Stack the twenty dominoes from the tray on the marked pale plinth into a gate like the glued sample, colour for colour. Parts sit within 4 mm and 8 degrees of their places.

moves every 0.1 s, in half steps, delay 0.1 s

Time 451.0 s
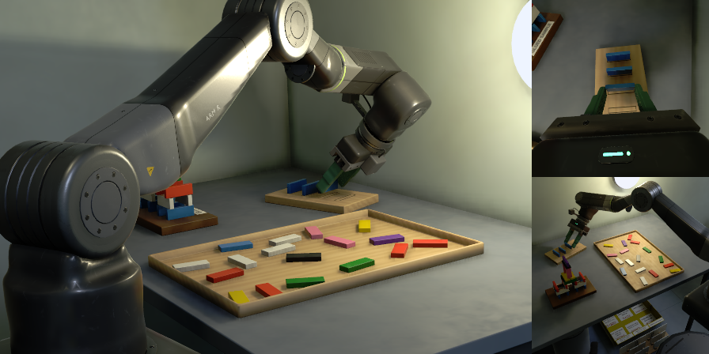C513 R526599650447571547567500575051e500520557

R502506496
R502508496
R501506497
R499504498
hold
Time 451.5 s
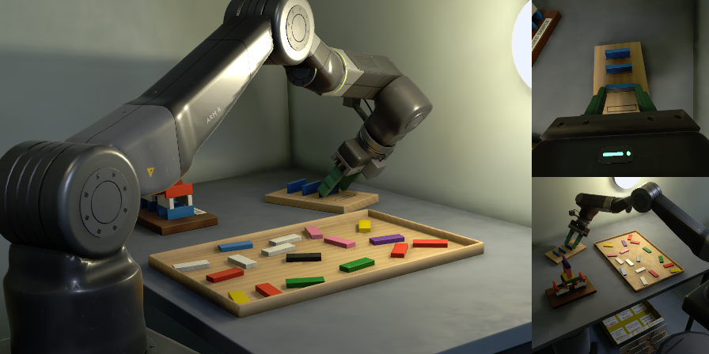C513 R526601650447571547567500575051e500521557

hold
R498500497500498500510
R498500497500498500509
hold
hold
R501494497
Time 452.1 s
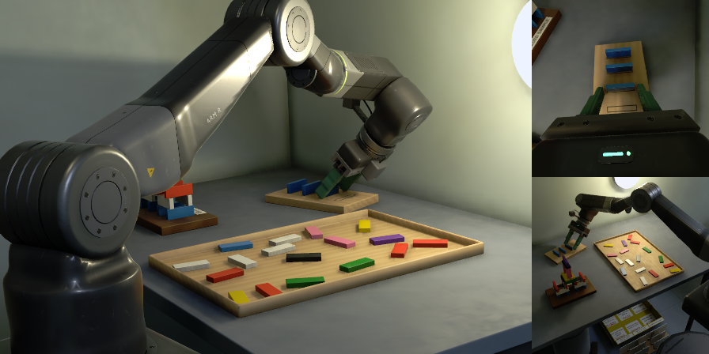C513 R526602650447571547566500575061e500521557

R501480497
R498464494
R486460476500506500500
R472466454500510500500
R453474425502516499500
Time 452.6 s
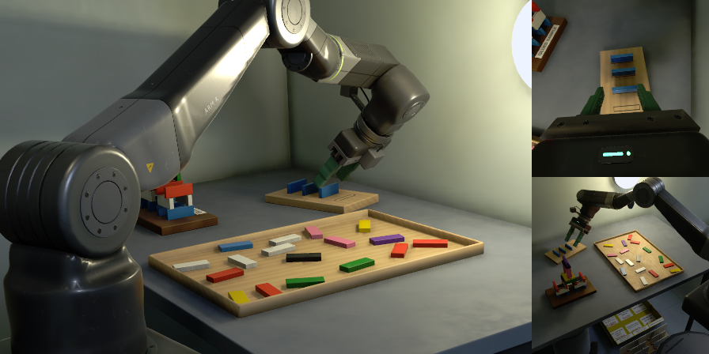C513 R525596648448571547567500574060e499515555

R440484403500520500500
R434490390500522500500
R431498388500524500500
R431502388498524501500
R429504386498522501500
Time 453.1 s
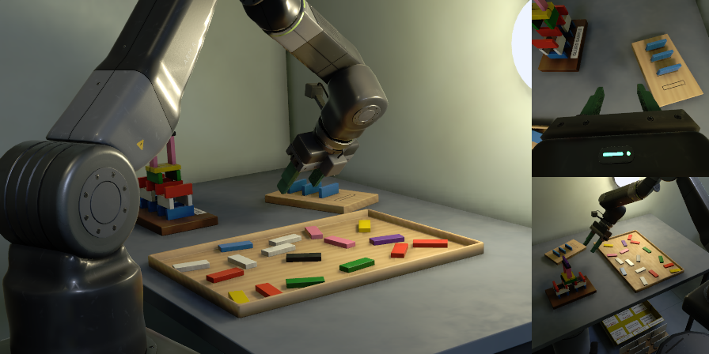C513 R510592622458570558580499559060e488485538

R429508386498522501500
R431510388498524501500
R433514391498522501500
R438518399500520500500
R451522419500516500500
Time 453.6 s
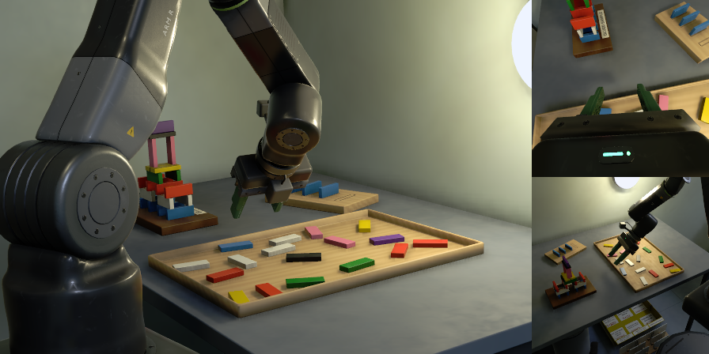C513 R490595589473570566593499538060e479469522

R465522444498512501500
R480520470
R492514488
hold
hold
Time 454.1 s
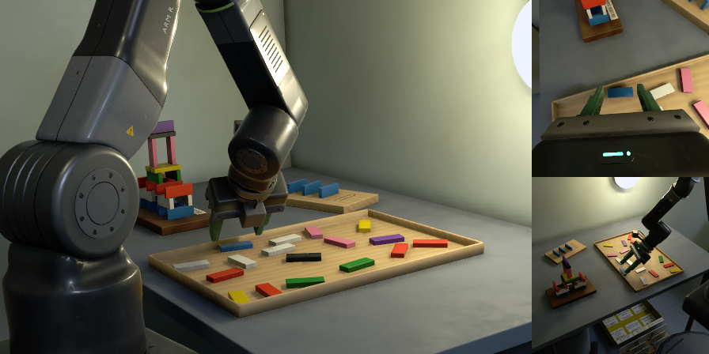C513 R484600579478571567595500531060e479467519

hold
hold
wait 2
R497508499500502500500
R496516498
R499516498
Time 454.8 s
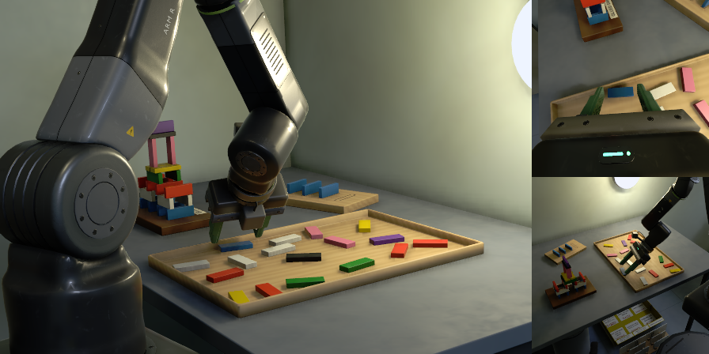C513 R483601579479571567595500530060e480468520

R499512498
R499508498
R499504498
hold
hold
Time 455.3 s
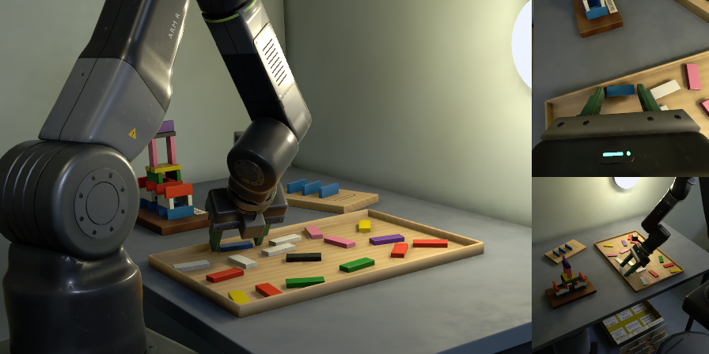C513 R483604579479571567595500530060e482470522

hold
R499498498501502502486
hold
R499500498500500500500
hold
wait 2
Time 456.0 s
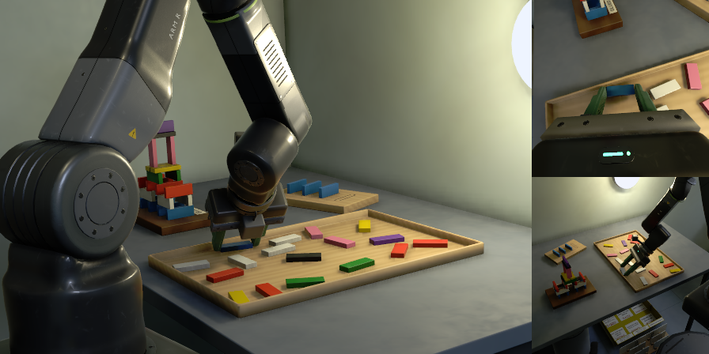C513 R483604579479571568595501530051e482470522

R499490498500500500493
R499476498500500500504
R502468503499504503500
R510468512496510512500
R522474526492520524500
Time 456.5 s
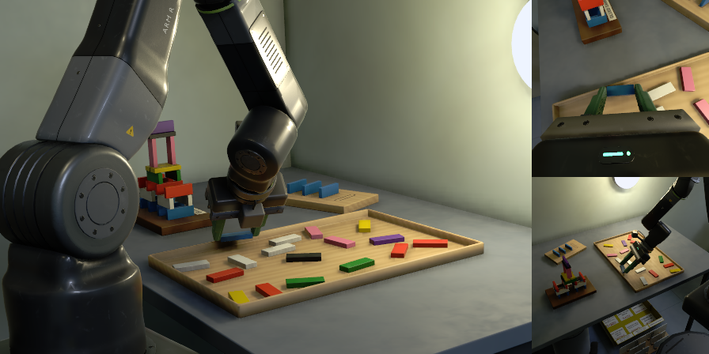C513 R484599579479571568596503527051e479468519

R531482540485530536500
R538486550481536544500
R541490552482542548500
R545492554480546549500
R545492557476546551500
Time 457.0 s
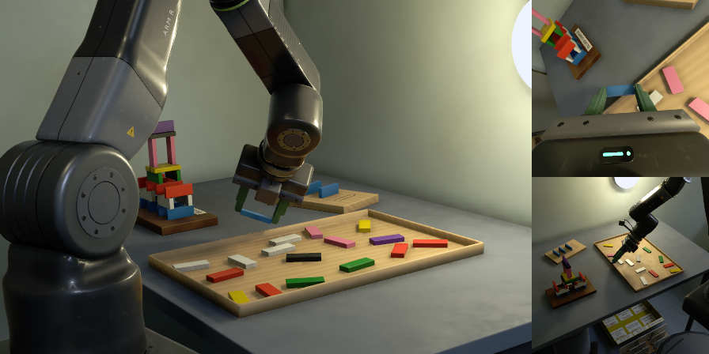C513 R493595592472572564591541493051e479469522

R545494557475546553500
R545496557474546551500
R546494558472548552500
R546494558469548551500
R549498559468548550500
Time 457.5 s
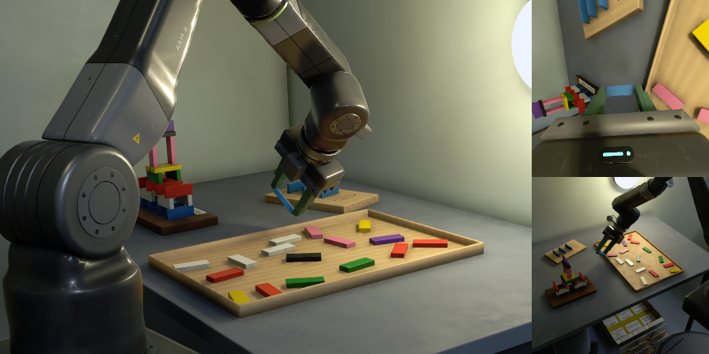C513 R506594609464572559549568446051e485477531

R549498559468550550500
R547498560467550551500
R547500560465550549500
R550502561464550548500
R550502561462550547500
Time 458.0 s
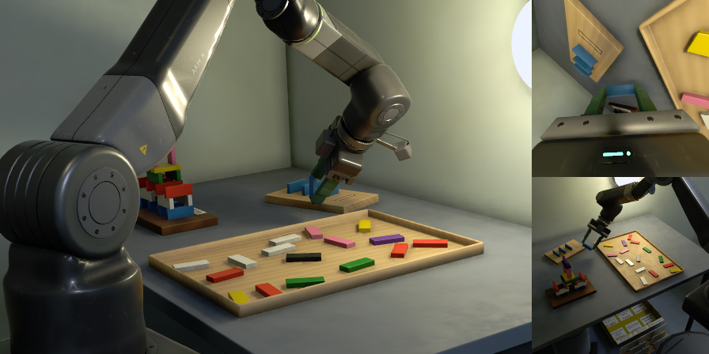C513 R519594626456572553486553416051e493491541

R546504558460548545500
R545506557463546541500
R539508548468540535500
R530512538474532529500
R518512524483522518500
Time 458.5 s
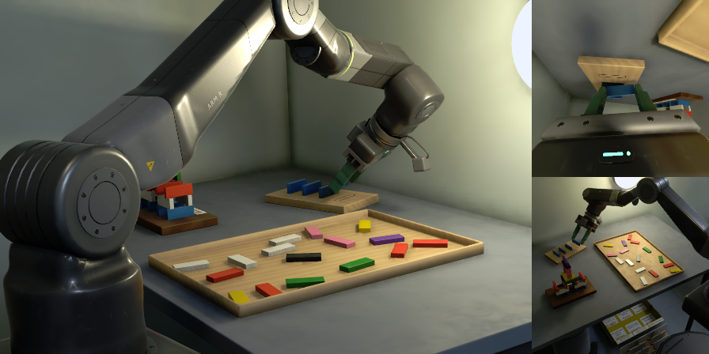C513 R531597641448572547440508421051e502512552

R509510511493510507500
R501504502
R499502498
R499500498501500502500
hold
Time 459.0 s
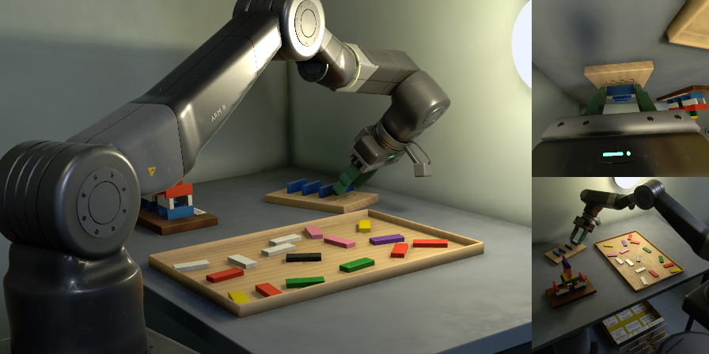C513 R533599644447571546434500425051e504519554

hold
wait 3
R501500497
R499504496
R499506496
R501506497
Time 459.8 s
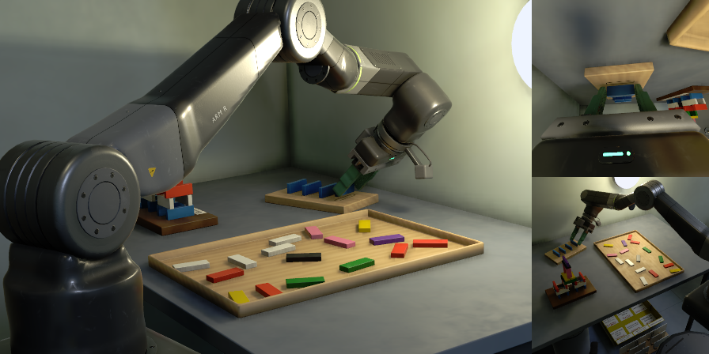C513 R533600643447571546434500425051e504520554

hold
R499500498
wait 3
R499498498500500500510
R499498498500500500509
hold
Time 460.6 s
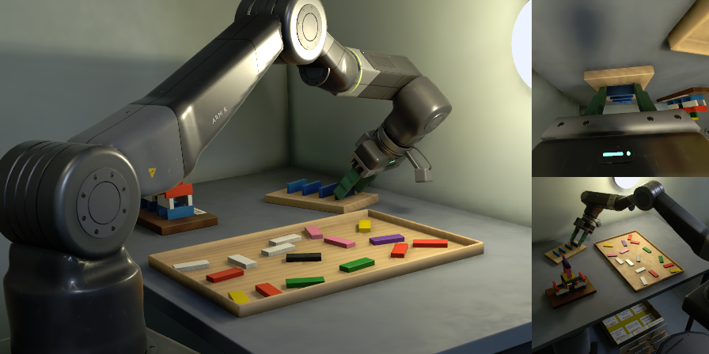C513 R533601643447571546434500425051e504521554

hold
hold
hold
R501490497
R501476497
R493464486500502500500
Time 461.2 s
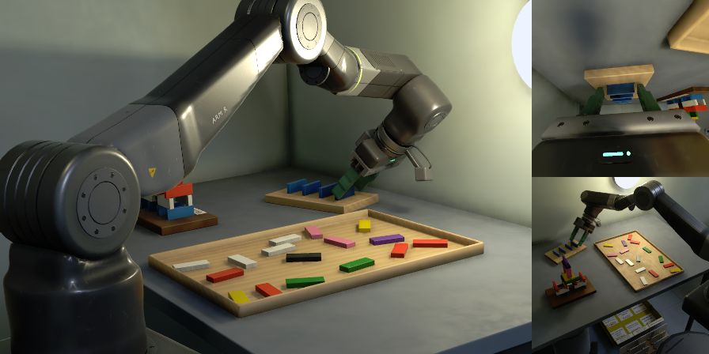C513 R533600643447571546434499425060e504520554

R482462466501504502500
R468470440504506502500
R453480411505508504500
R444488393505510504500
R441496386505512504500
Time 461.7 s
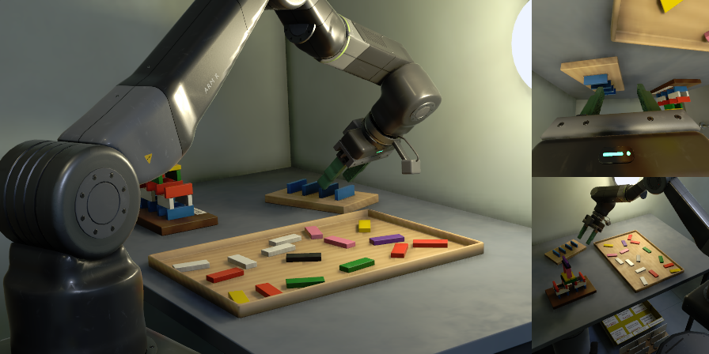C513 R527593631448569550430500428060e500502546

R440502384503512505500
R440504384503510505500
R439510387505510504500
R443514392505510504500
R451520408503508505500
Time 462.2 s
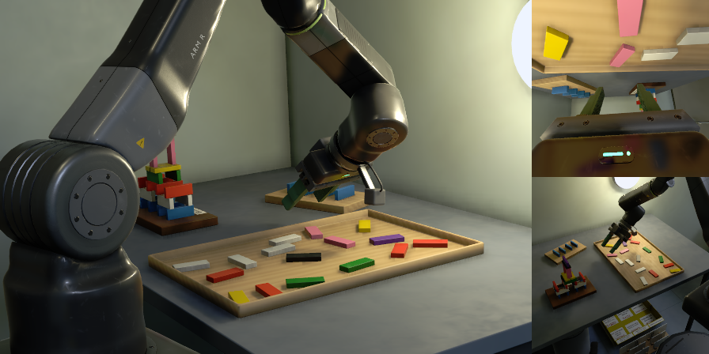C513 R511594600452564560423501437060e495481528

R464524431502506503500
R476524456501504502500
R488518479
R497510495
R500504500
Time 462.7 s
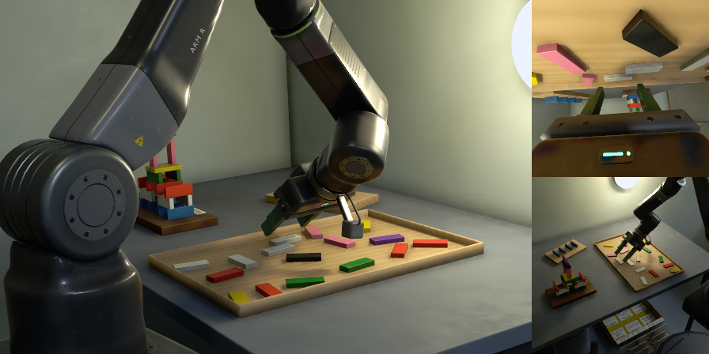C513 R503600584454562564419500441060e496478523

hold
R499498498
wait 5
R500506500
R500514500501498502500
R499516498
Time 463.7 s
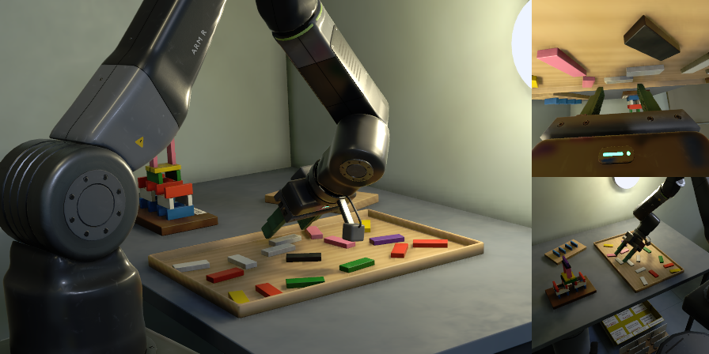C513 R503601584454562563419500441060e496479523

R499514498
R499508498
R499504498
hold
hold
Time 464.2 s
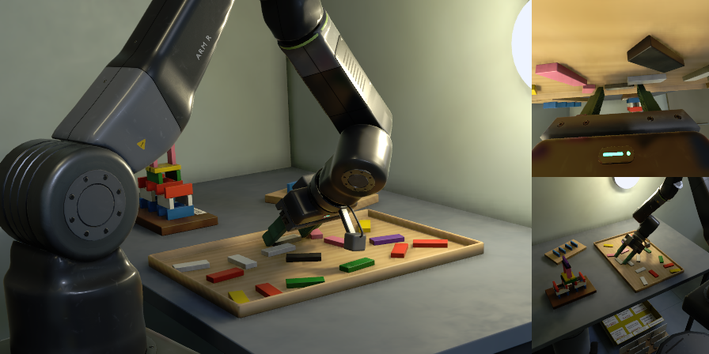C513 R503604584453561563420500440060e499481525

hold
R499498498500500500486
hold
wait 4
R499494498500500500493
R499482498500500500504
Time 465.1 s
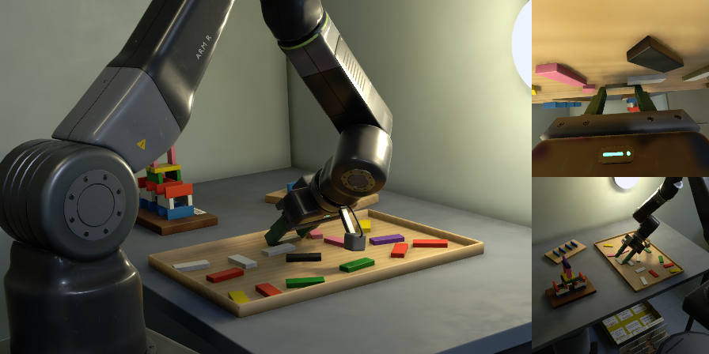C513 R503604584453561563420500440051e499481525

R502472506499498491500
R507464517499494477500
R514466536496484457500
R526472557491474439500
R534478576490462427500
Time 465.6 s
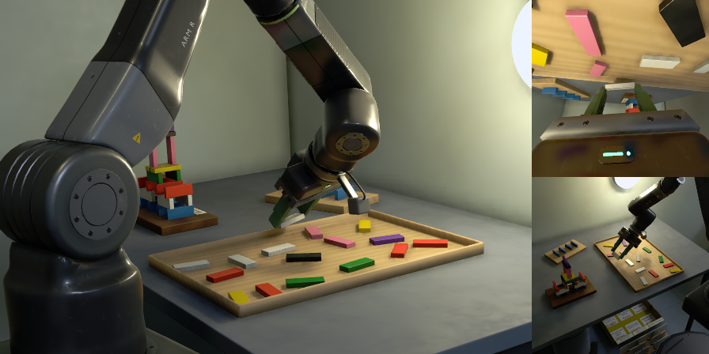C513 R505596589463573558427516433051e490475523

R537480586491454425500
R539482592493448428500
R541484595494442432500
R542488597494438437500
R543490598495436438500
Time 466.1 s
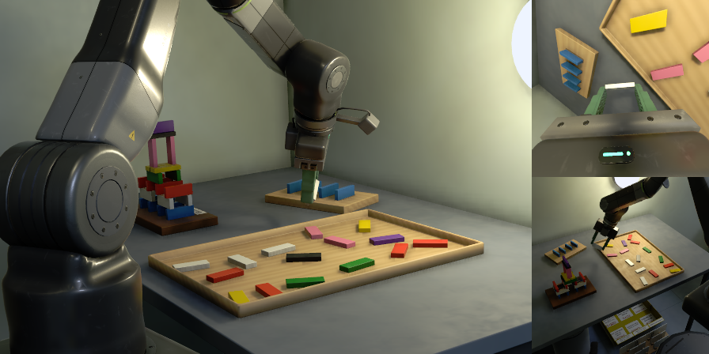C513 R515592611492590543480541411051e476475534

R542494597497436437500
R544498596497438435500
R542500589495444434500
R539504580493452435500
R530508564494462444500
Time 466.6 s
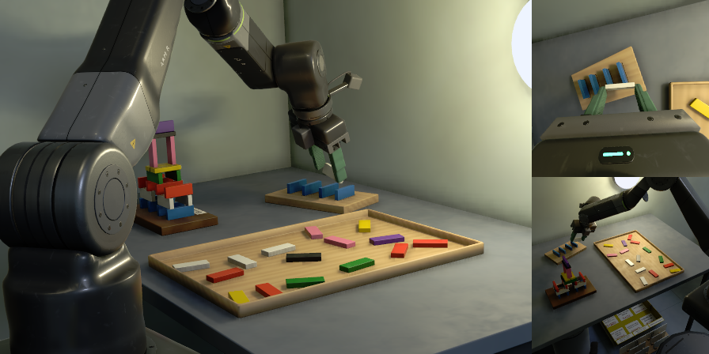C513 R527590641524587543559522422051e472487549

R521514543496474457500
R511516524497484473500
R506514508498494487500
R503508501
hold
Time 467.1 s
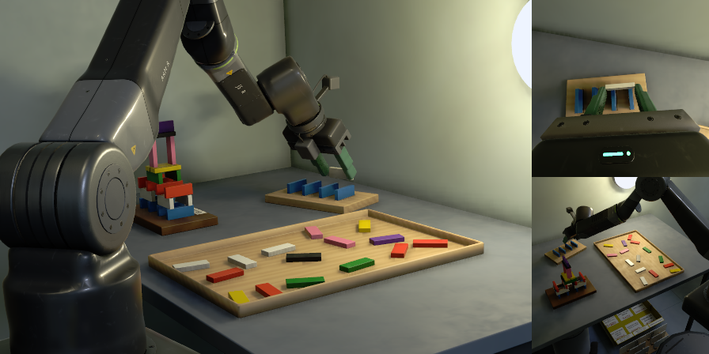C513 R531594650540579546575500434051e471495556

hold
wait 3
R502498496
hold
hold
hold
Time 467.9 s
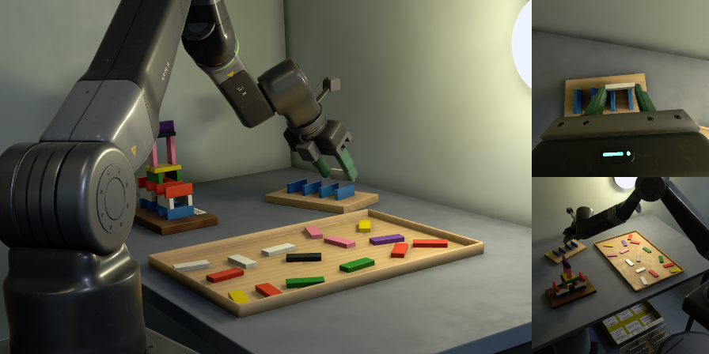C513 R531594650540579546575501434051e471496556

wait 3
R498500497500498500500
R498506494499498498500
R499506496
R501506497
hold
R498500497
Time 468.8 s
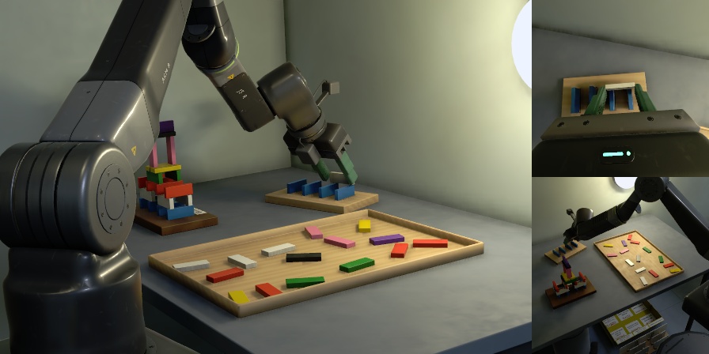C513 R531596649541579546575500434051e472496557

hold
R499498498
hold
hold
R501498497502500499510
R501498497502500499509
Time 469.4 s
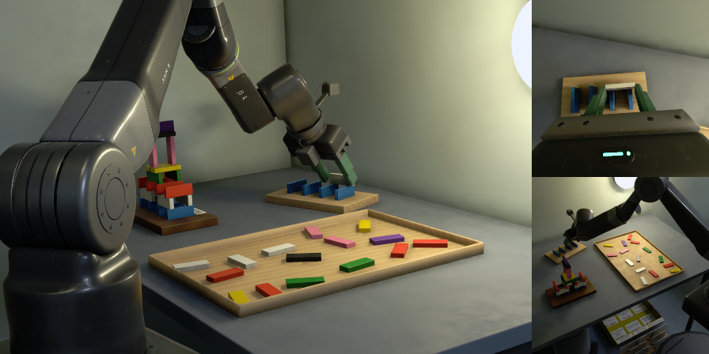C513 R531596649541579546575500434051e472496557

hold
hold
hold
hold
R499496498
R499482498
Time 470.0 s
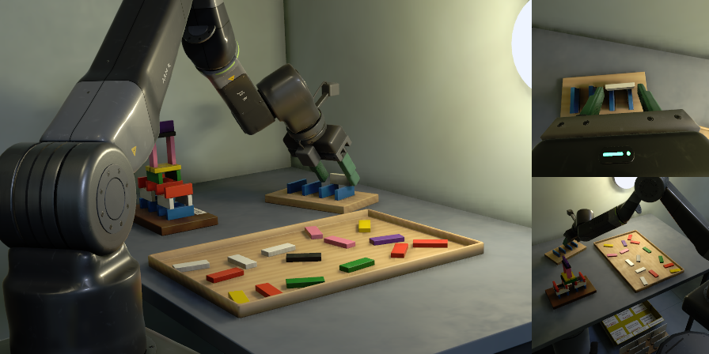C513 R531596649541579546575500434061e472496557

R498468494497500499500
R491464475487494494500
R481470453472488487500
R471480428455480482500
R464490406441472479500
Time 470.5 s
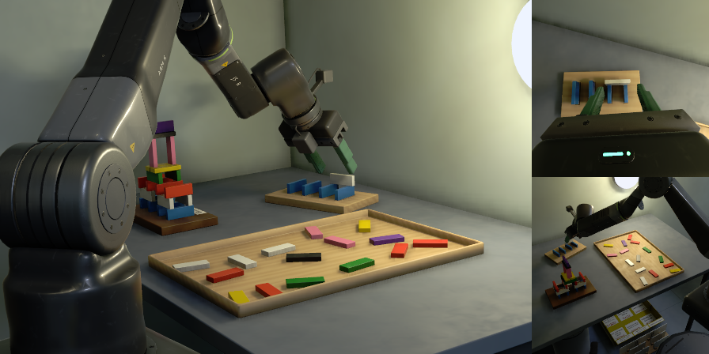C513 R529590644543581540578489438060e469491553

R459496395432468480500
R457500392430468484500
R457504392428468490500
R457506392427468495500
R458508393426468501500
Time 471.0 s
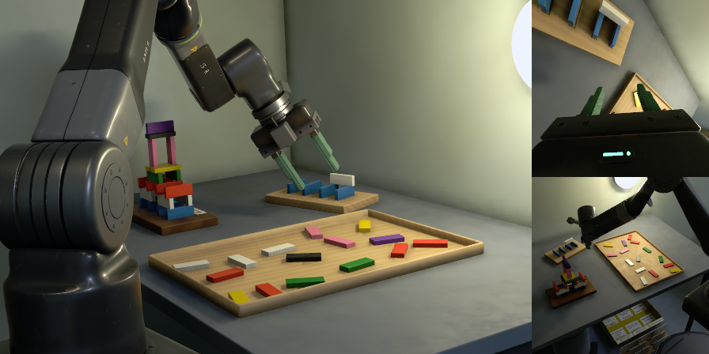C513 R520589620550586506585452477060e461483549

R458510393425470506500
R457512392425472514500
R457514392428474519500
R459518395431476522500
R460522404436480523500
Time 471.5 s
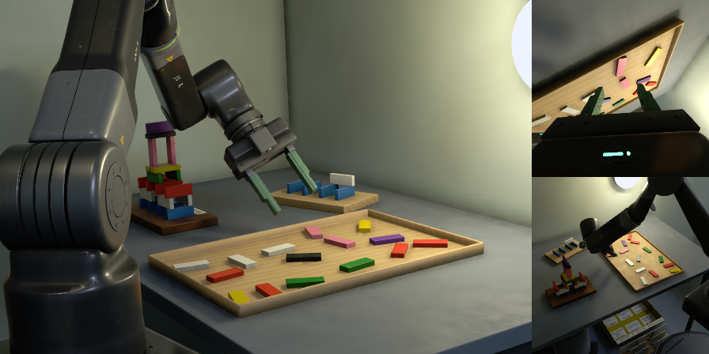C513 R507592588551576460585465540060e455484550

R469528424449484521500
R478528445463490517500
R489522469479496509500
R495514489
hold
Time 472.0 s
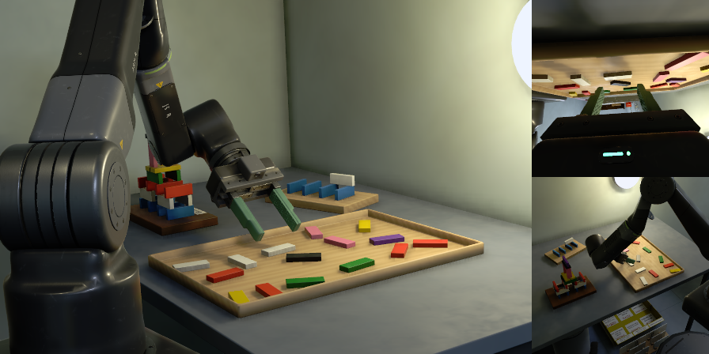C513 R501599571547562437581499559060e453490556

hold
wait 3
R499500498
hold
hold
hold
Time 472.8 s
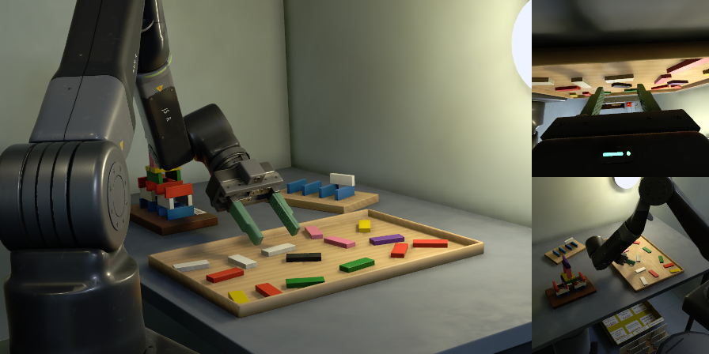C513 R500600571546562437581499559060e453491556

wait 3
R501506497498500501500
R499512498
R500514500
R499512498
R501508497500502500500
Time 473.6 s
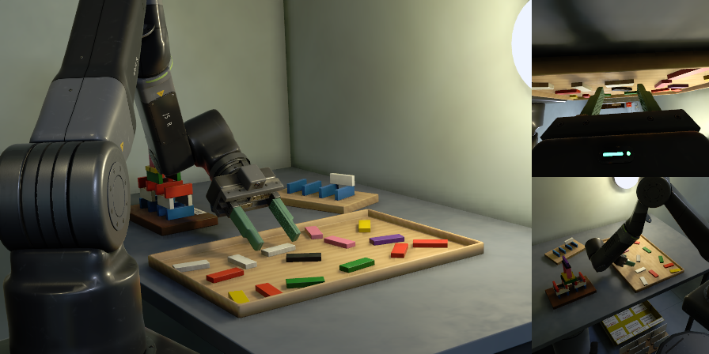C513 R500603571546562436581500559060e454492558

R501504497
R501502497
hold
hold
R499498498500500500486
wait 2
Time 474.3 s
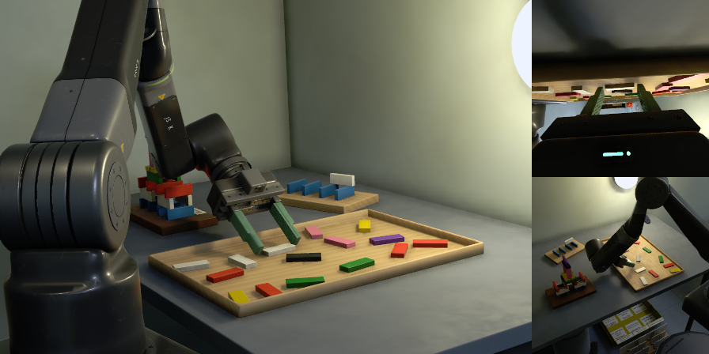C513 R500604571546561435581501558060e454494559

hold
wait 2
R501496497500500500493
R501486497500500500504
R500476500503500501500
R502468513511502495500
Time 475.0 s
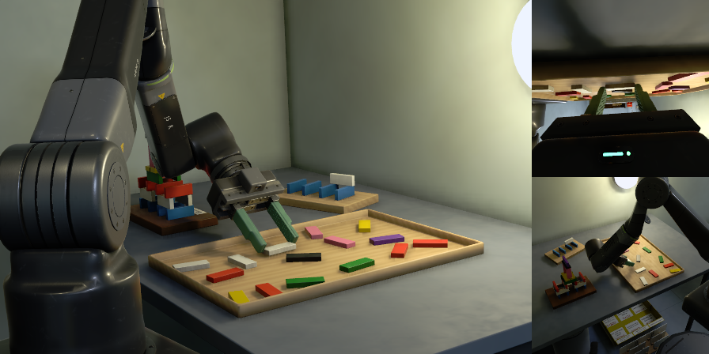C513 R500603571546561435581501558051e454493558

R507466532519504490500
R512468562537510483500
R517474587552516477500
R521478601559520477500
R522482605562522481500
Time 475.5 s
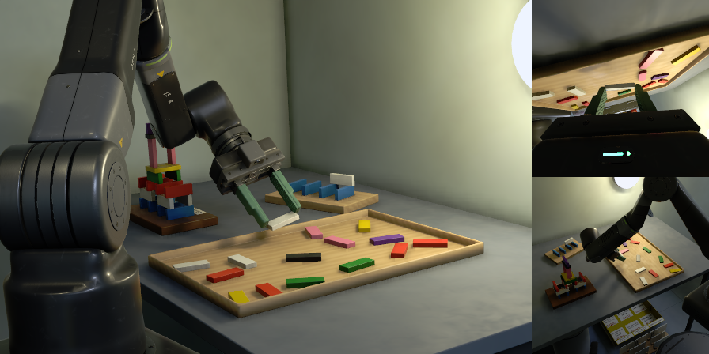C513 R503595584549571450584476548051e453487553

R521486604564524484500
R521488604565524486500
R522490605565526490500
R520492607564528496500
R520494607565528500500
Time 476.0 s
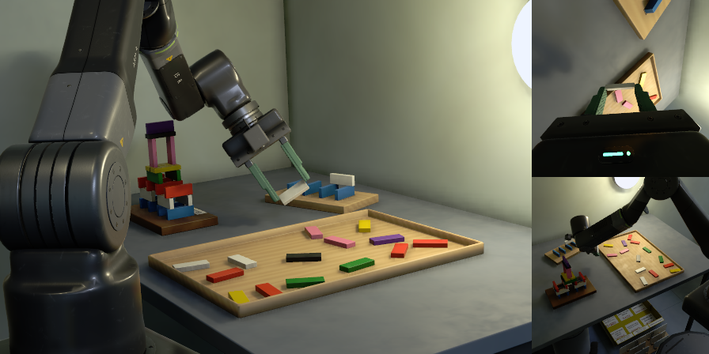C513 R508591611552583481585448509051e455487553

R520494607565528505500
R520496607566528509500
R522498605564526513500
R520502602562526517500
R517504594556524520500
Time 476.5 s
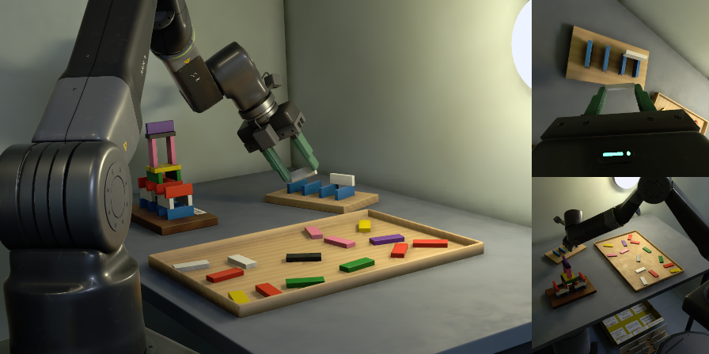C513 R513590644548585523582467453051e459492557

R514510575545518518500
R511514553533512514500
R506514527519506507500
R503510508507502503500
R500504500
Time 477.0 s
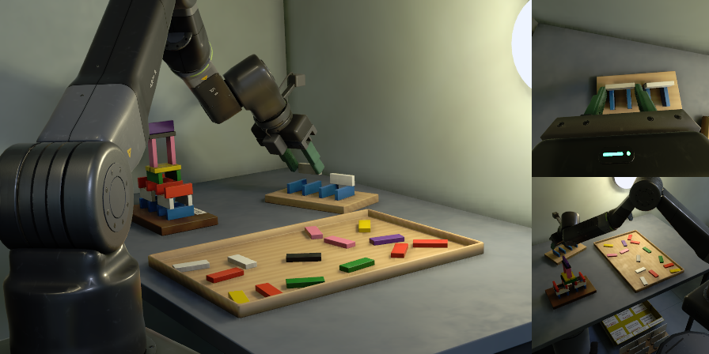C513 R517593662541579546575499434051e463500562

hold
hold
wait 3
R499502496
R499508496502502499500
R499508496
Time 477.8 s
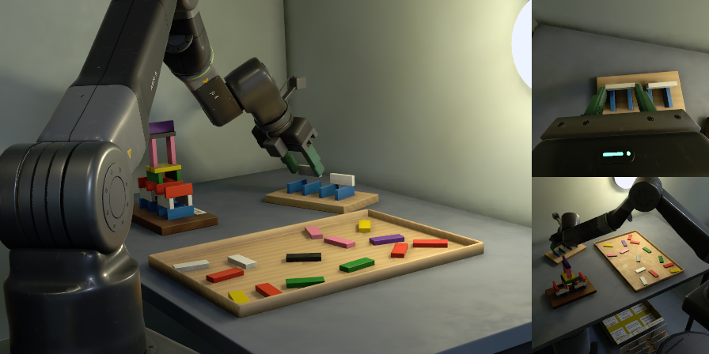C513 R517594662541579546575500434051e463501562

R501506497
R501504497
hold
hold
R499500496500500500510
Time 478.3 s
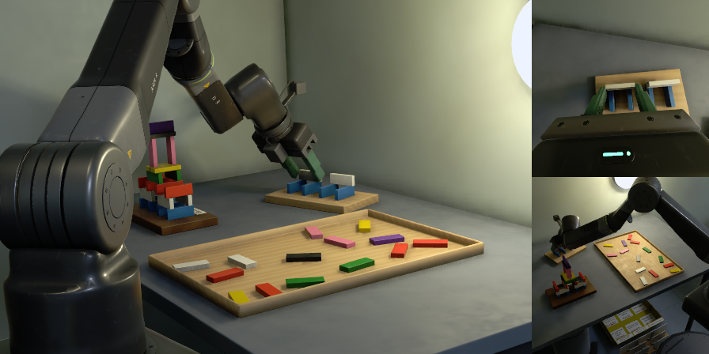C513 R517596662542578546575500433051e463502563

R499500496500500500509
hold
R499498498
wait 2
R501496497
R501482497
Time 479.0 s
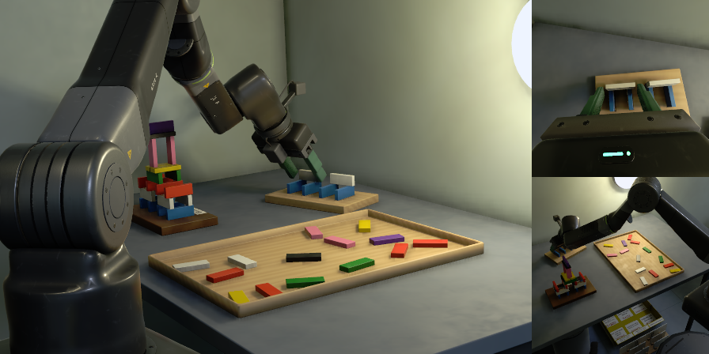C513 R517597662542578546575500433060e463502563

R498468494498500501500
R493464476493502507500
R486472454487502513500
R479480425478504522500
R471490402469508530500
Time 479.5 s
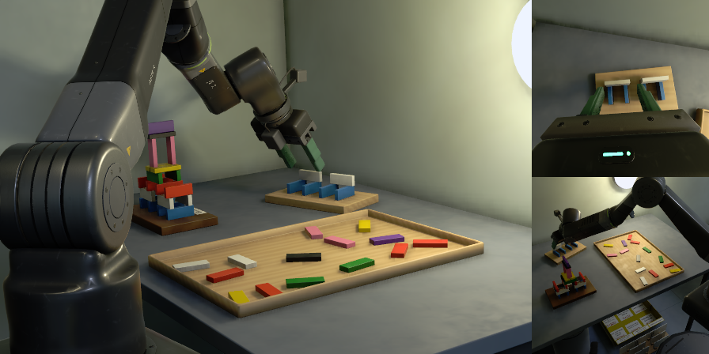C513 R515590657538583542574500433060e463496559

R467494392467508534500
R466498391467508534500
R466500391465508535500
R466502391465508535500
R467504388467508536500
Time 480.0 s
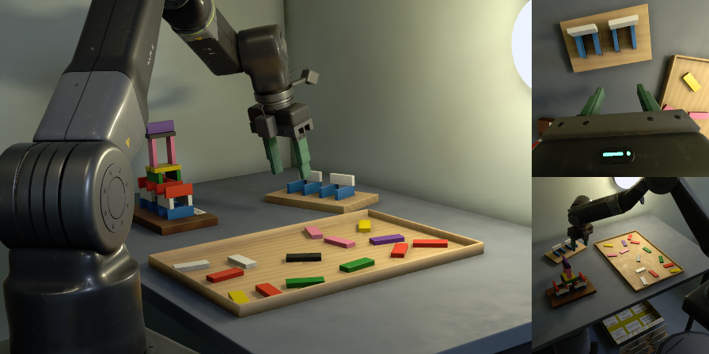C513 R508589632516597516570501428060e464485550

R467504388468508538500
R468504387469508537500
R467506388469508537500
R467508388468508538500
R468508389468508538500
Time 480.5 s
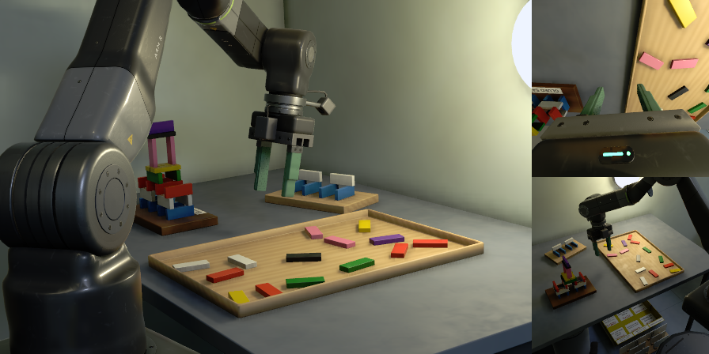C513 R498591600479596484563501423060e470481544

R468512389470508539500
R468514389470508539500
R470516393472508538500
R471520402474508534500
R477524422480506528500
